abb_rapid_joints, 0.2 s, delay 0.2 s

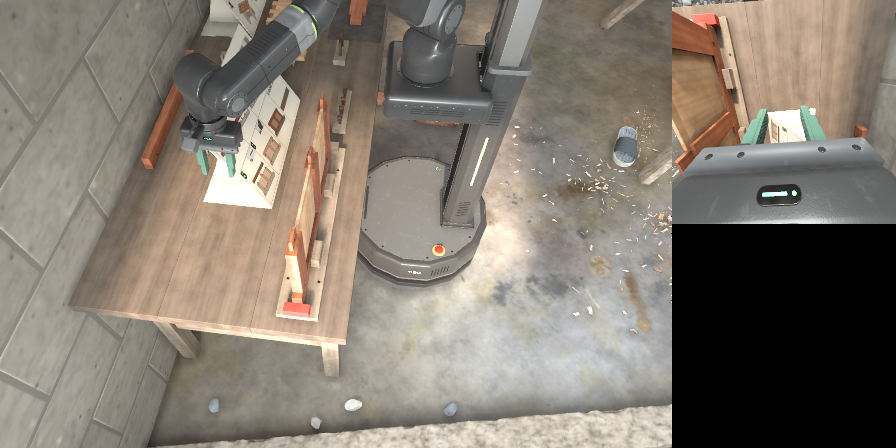R joints -55 54 47 1 72 145, 511 528 1052, 6 10 -99, 100 -1 6, 46. Torso joints 527. Base. Camera 173 1164 1849, 8 -55 -83, -99 -11 -2
MoveAbsJ [-54.7,54.5,47.3,0.6,71.6,145.2], vmax, fine, tool0;
g_MoveTo 45.9;
Set_torso [527.1];
Set_base [0.0,0.0,0.0];

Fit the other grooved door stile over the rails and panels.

MoveAbsJ [-46.7,59.5,40.1,1.7,70.0,136.5], vmax, fine, tool0;
g_MoveTo 48.9;
Set_base [0.1,0.2,0.0];
